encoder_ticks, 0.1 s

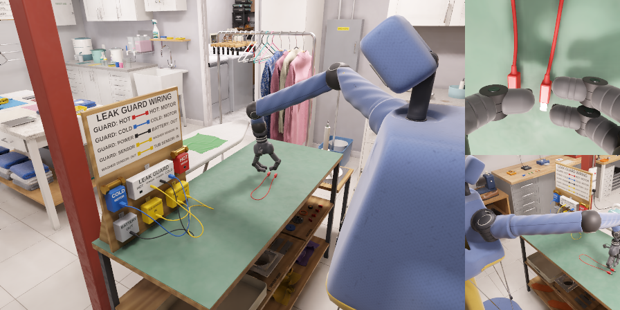R joints 108 50 -135 80 -74 15 103, 769 -606 36, -17 -11 -98, 95 23 -19, 15, tips 0 -19 157, 15 18 158, -15 18 158. Torso joints 691. Base. Camera -22 801 843, 54 -74 -40, -81 -58 -2
3281,2615,516,2962,1210,2218,3219,15,0,-19,157,15,18,158,-15,18,158,691,0,0,2048

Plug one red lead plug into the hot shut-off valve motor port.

3256,2591,510,2942,1206,2221,3221,19,0,-22,159,15,20,160,-15,20,160,693,0,0,2048
